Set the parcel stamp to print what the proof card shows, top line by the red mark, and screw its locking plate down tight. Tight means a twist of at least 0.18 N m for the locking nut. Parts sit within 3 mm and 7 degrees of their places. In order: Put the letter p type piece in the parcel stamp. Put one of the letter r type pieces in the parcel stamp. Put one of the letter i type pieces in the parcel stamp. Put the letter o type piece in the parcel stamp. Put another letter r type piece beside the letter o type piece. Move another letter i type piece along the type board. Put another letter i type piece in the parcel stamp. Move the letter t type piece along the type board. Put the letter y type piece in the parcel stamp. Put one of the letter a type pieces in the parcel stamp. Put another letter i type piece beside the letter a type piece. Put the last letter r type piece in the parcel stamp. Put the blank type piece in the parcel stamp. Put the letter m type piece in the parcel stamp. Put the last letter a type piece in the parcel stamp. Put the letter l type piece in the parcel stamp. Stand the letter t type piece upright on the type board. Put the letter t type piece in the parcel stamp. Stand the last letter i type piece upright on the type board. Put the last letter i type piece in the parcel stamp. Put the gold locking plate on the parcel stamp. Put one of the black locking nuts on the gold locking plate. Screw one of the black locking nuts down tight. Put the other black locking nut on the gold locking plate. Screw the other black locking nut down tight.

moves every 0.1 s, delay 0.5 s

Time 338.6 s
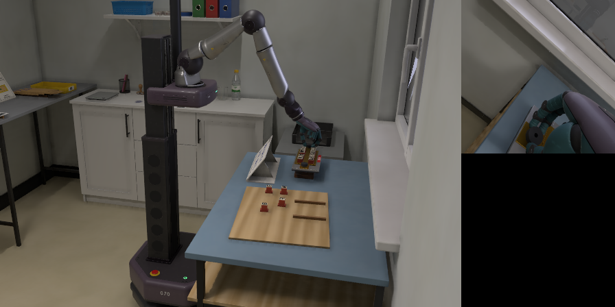C520 R589671748500600501598500480018t514529624i524562625m506562624r490543556l478542551e522540745

R498500500500515500500
R498500500500514501500
R498500500500513501500
R498500500500513501500
R498500500500512500500
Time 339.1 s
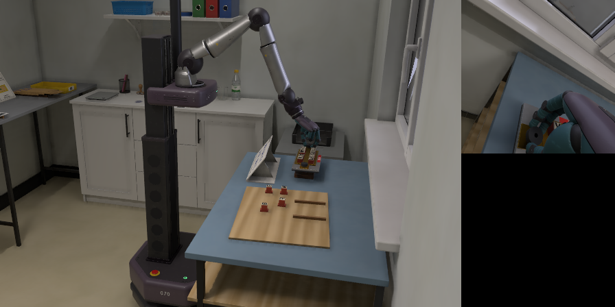C520 R589671748501600500586500449018t514529624i524562625m506562624r490543556l478542551e528539770

R498501500499512500500
R498501500500512500500
R498500500500512500500
R499500500500512500500
R499500500500513500500
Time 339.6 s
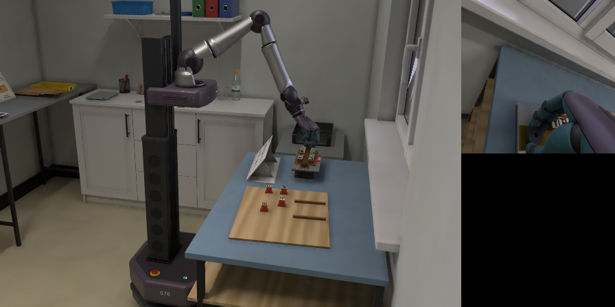C520 R589671748500600501572500431018t514529624i524562625m506562624r490543556l478542551e530544794

R499500500500514500500
R499500500500516501500
R499500500500521501500t503516496
R498500501499528500500
R498500501499536500500e490562517
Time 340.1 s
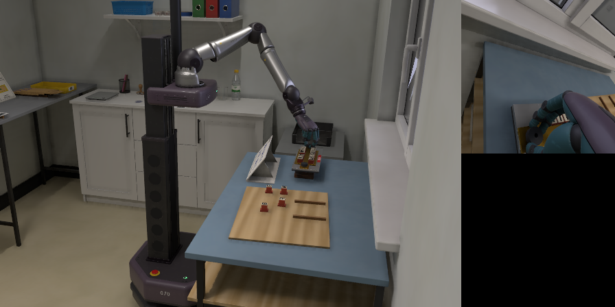C520 R589671748501600501559500419018t514529624i524562625m506562624r490543556l478542551e528562820

R499500501500541500500
R499500500500546500500
R499500500500549500500e513530479
R499500500500551500500
R499500500501552501500
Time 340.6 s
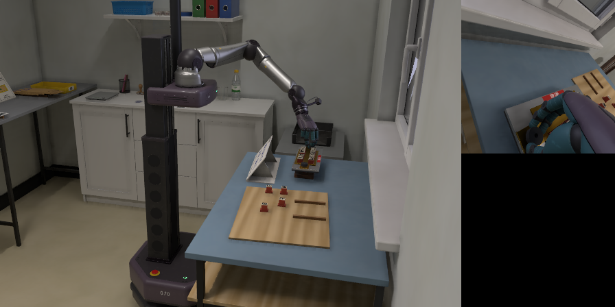C520 R589671748500600500528500404018t514530624i524562625m506563624r490543556l478542551e523584833

R500500500501553500500
R500500500501553500500e530502444
R500500500501553500500
R500500500502553500500i498488496
R500500500502554500500
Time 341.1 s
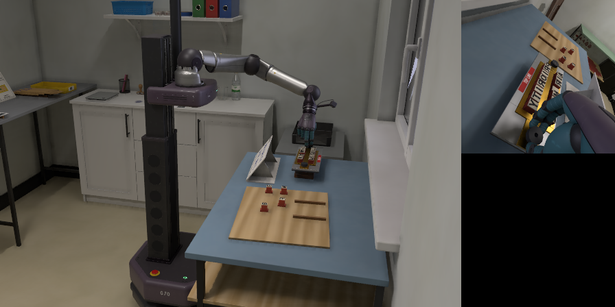C520 R589671748501600499458500409018t514530624i524563625m506563624r490543556l478542551e528597825

R500499499502551500500
R500499499502536500500
R500499499502519499500
hold
R500499500501502499500
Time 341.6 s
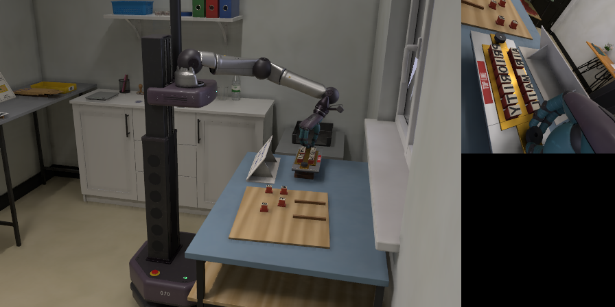C520 R589671748500600499409500458018t515530624i524563625m506563624r490543556l478542551e537597807

hold
hold
hold
Rt501508498i498494498m500496498
R500499500501496499500t500501500i500499500m500499500
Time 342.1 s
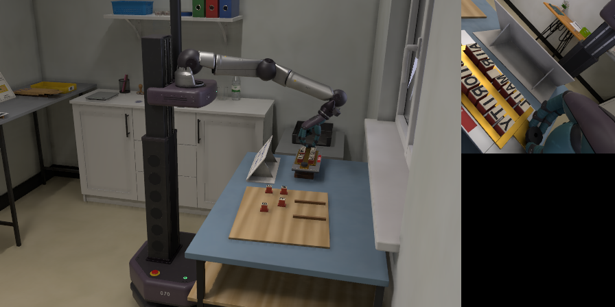C520 R589671748500600499400500496018t515530624i524562625m506562624r490543556l478542551e541595790

R500499500501478499500t500498500i500502500m500502500e495505524
R500499500501457499500t500496500i500504500m500504500
R499499500500442499500t500492500i500507500m500508500r500499502l500499501
R499498500500436500500i499508500m500509501r500497503l500499504e473505573
R499497499499434500500t500496500m501506501r500499505l500499503
R498497498499433500500i499502500m501501500r500499503l501499505
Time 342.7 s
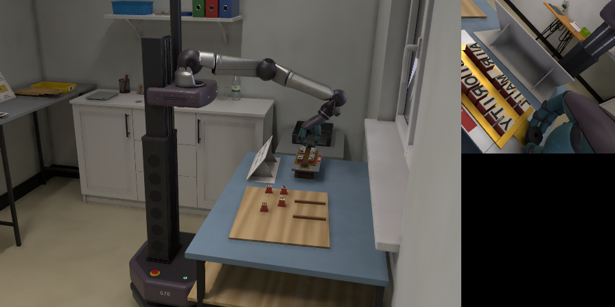C520 R589671748500600500400500490021t515528625i525564625m506564625r490543556l478542551e541595792

R498497498499433500500t500501500i500499500r500501505l500500503
R497498498499435500500r500499505l500500503e470486547
R497498497498439499500l500500502
R498499497498444499500m500502501r500499503
R498498498498451499500
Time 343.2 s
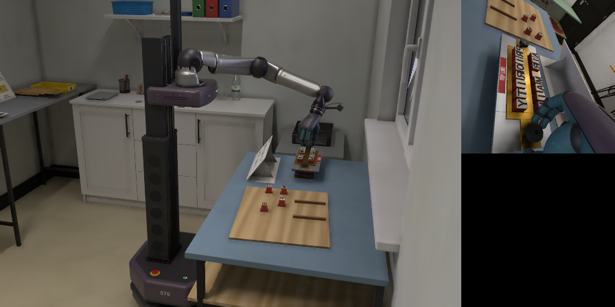C520 R589671749501600501437501422037t515521625i524573625m506573625r490541560l478540554e533597815

R499499499499459499500l501500501
R501499500499468499500e512442474
R501501500500475499500m502505501
R499500498500480500500l500499501
R497499498500483500500m500502501
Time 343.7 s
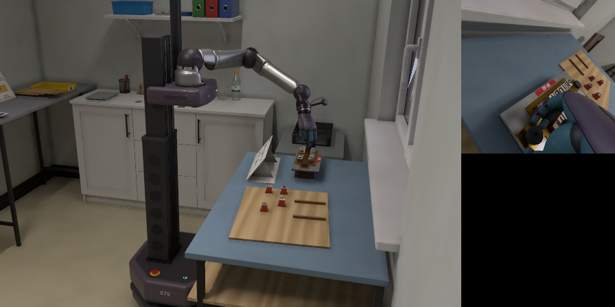C520 R588671748499600501529501404033t515522625i524572625m505569625r490540566l478540558e523584833

R497500498500485500500m499500500
R498499499500486500500
R500497500500486500500m500499500
R501496501500485499500
R501496501500484499500
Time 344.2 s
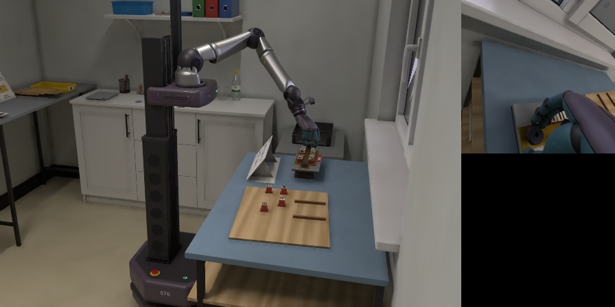C520 R589671748500600500561500421035t515522625i524572625m507573625r490540566l479539559e527564822

R500498500501484499500
R500498499501482499500
R499499499501480500500
R499499499501476500500
R499499500501472500500
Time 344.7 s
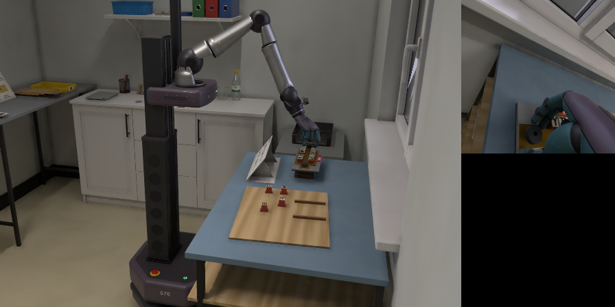C520 R588671748499600499576500435035t515522625i524572625m506572625r490540566l478539560e530542787

R499499500501469499500
R499499499501467499500
R499499499501466499500
R499500499500466500500
R499500499500467500500
